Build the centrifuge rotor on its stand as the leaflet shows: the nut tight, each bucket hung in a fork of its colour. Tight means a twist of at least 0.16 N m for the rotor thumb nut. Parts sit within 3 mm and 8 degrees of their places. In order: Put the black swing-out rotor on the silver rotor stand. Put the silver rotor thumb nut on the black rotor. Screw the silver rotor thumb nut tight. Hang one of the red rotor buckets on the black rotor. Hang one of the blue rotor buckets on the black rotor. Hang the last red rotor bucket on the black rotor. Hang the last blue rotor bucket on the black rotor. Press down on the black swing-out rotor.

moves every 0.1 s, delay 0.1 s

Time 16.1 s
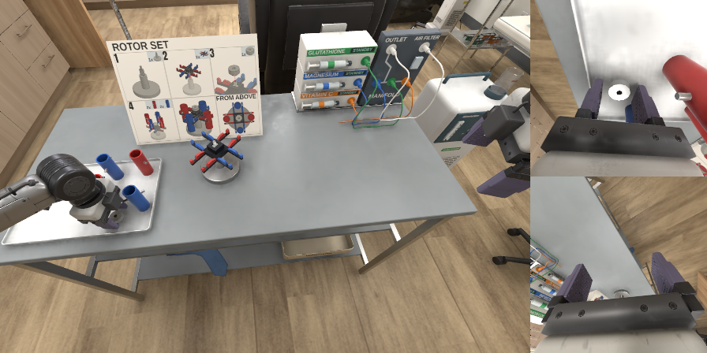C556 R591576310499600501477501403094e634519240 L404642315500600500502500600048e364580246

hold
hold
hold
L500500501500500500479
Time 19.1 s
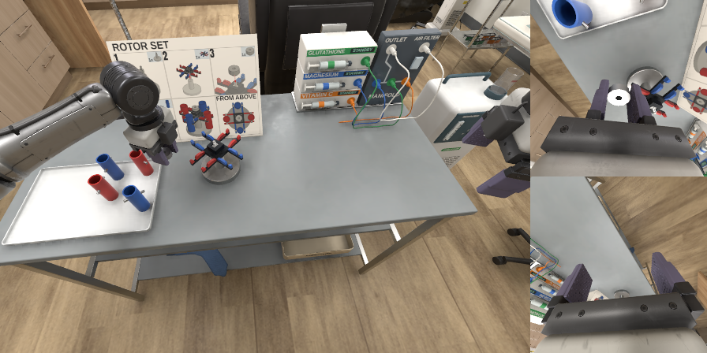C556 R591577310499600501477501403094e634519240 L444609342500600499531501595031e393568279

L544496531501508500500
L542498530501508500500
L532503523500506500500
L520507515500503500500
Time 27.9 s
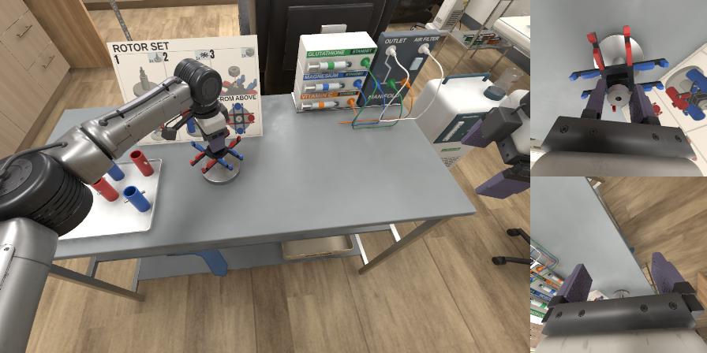C556 R591577310499600502477501403094e634519241 L467617359500600500444500583039e421573292

L500500500500500500489
hold
hold
hold
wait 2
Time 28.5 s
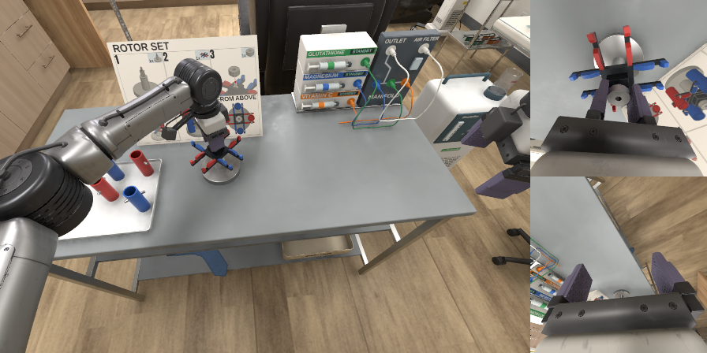C556 R591577310499600502477501403094e634519240 L467617359500600500444500583031e421573291

L500500500500513500500
Re499500500 L500500500500535500500e500497500
L500500500500551500500
L500500500500557500500
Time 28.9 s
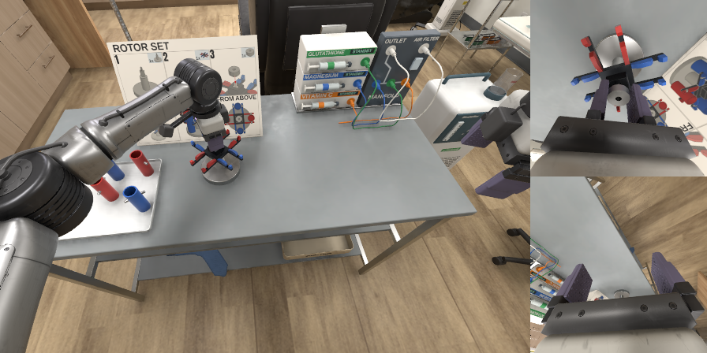C556 R591577310499600501477501403094e634519240 L467617359500600500463500593031e421572291

L500500500500558500500
L500500500500558500500e499498499
L500500500500558500500
L500500500500558500500
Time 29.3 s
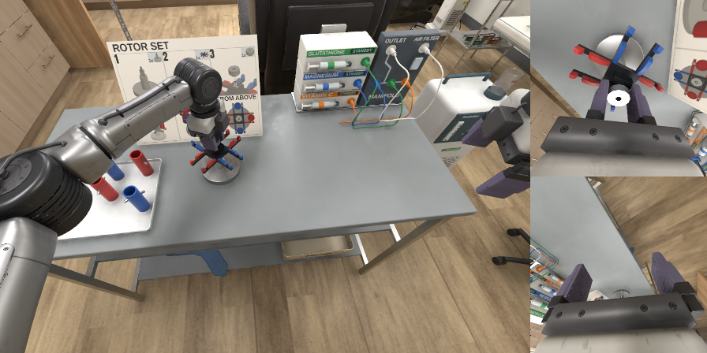C556 R591577310499600502477501403094e633519240 L467617359500600500542500591031e421572291

L500500500500558500500
Re499500500 L500500500500558500500e499498500
L500500500500558500500
L500500499500558500500
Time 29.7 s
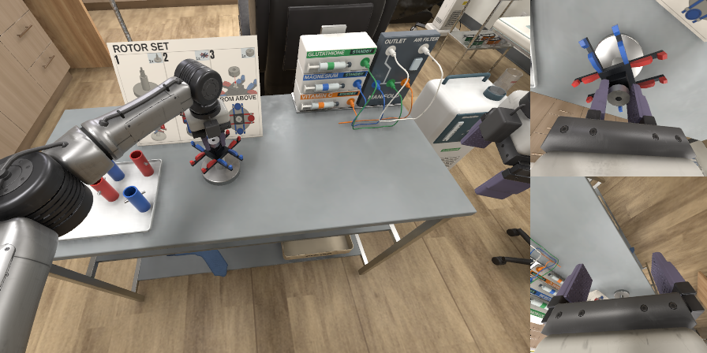C556 R591577310499600501477501403094e633519240 L467617359500600500595500531031e421572292

L500500499500558500500e499499500
L500500499500558500500
L500500499500558500500
L499500500499558500500
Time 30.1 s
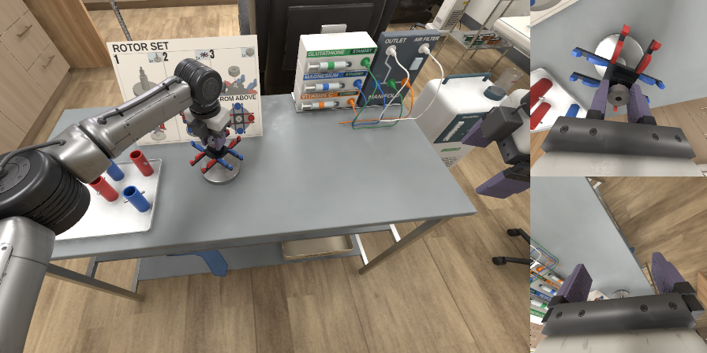C556 R591577310499600501477501403094e633519240 L467617359500600500587500451031e421571291

L499500500499558500500e501498500
Re501503500 L499500500500558500500
L499500500500558500500
L499500500500558500500e499498500
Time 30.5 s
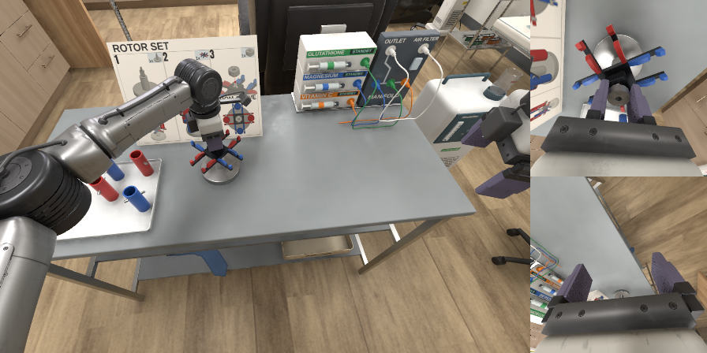C556 R591577310499600502477501403094e633519240 L467617359500600500524500403031e421571292

L499500500500558500500
L499500500500558500500
L499500500500558500500
L499500500500558500500e500500500
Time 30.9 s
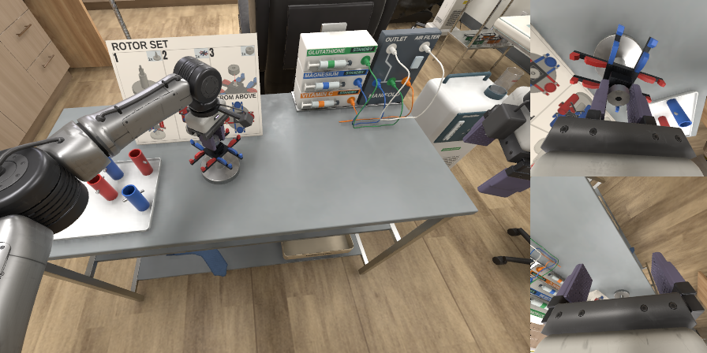C556 R591576310499600501477501403094e633519240 L467616359500600500445500417031e421570292

L499500500500558500500
L500500500500558500500
L499500500500558500500e500498501
L500500500500558500500
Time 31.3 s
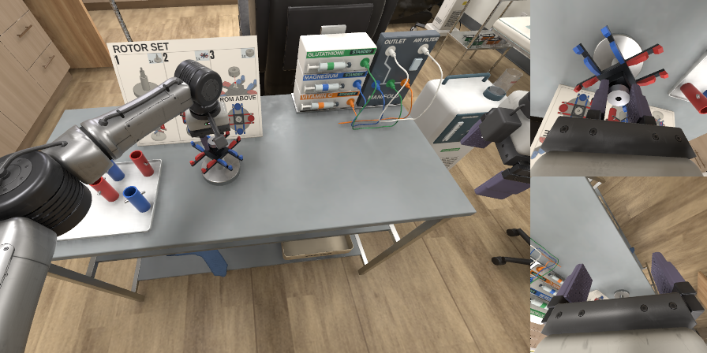C556 R591577310499600502477501403094e634519241 L467618359500600500401500483031e421572291

L500500500500546500500
L500500500500524500500
hold
hold
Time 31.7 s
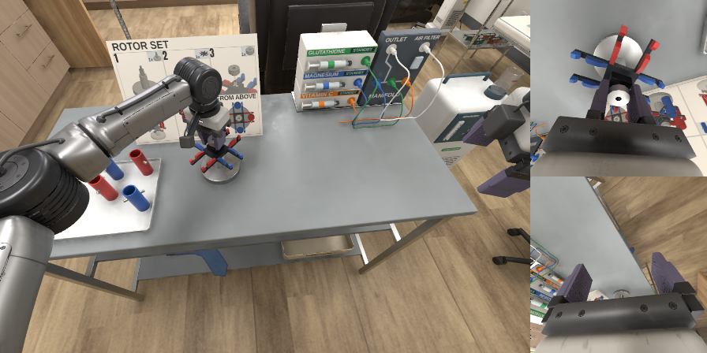C556 R591576310499600502477501403094e633519240 L467617359500600500410500544031e421571292

L500500500500500500510
L500500500500500500508
hold
hold
hold
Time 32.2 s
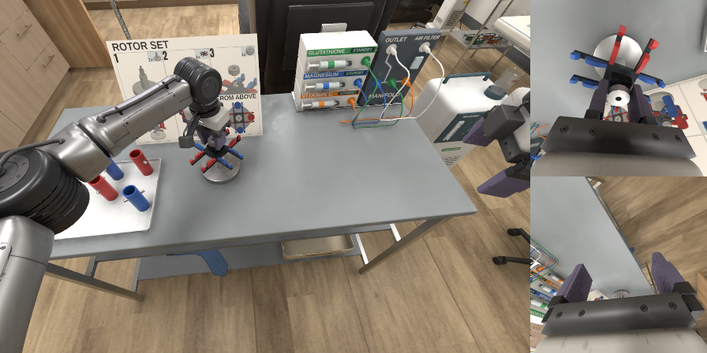C556 R591576310499600501477501403094e633519240 L467617359500600500410500544038e421571292

hold
L500500500500496500500
L500500500500477500500
L500500500500457500500e500499500
L500500500500445500500
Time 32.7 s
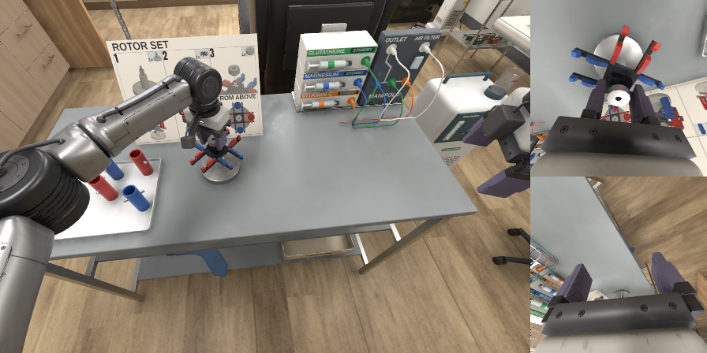C556 R591576310499600501477501403094e634519240 L467617359500600500406500533039e421571292

L500500500500442500500
Re499500500 L500501500500442500500e500499500
L500500500500442500500
L500500500500442500500
